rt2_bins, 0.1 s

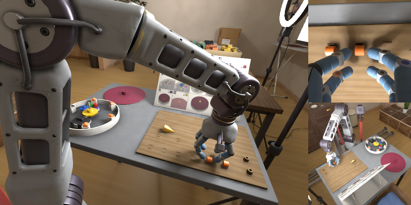R 661 -275 793, 15 4 -99, -27 96 0, 25, tips 19 -21 146, 18 21 146, -18 20 147, -18 -20 147. Base. Camera 246 -306 1168, 75 47 -48, 55 -83 5

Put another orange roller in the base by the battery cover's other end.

0 128 128 128 128 128 128 204 128 128 128 128 128 128 128 128 128 128 128 128 128 128 128
